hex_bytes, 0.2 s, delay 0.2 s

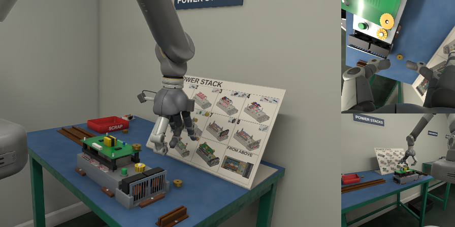R 10 281 730, -1 100 0, 43 0 90, 36, tips 0 -31 158, 30 124 157, 0 28 160, -30 122 160. Base. Camera 391, 1 24 97, 100 -6 0

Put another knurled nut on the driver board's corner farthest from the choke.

77D7FC96B8078065E9C51800800800800800800800800800800800800800800800
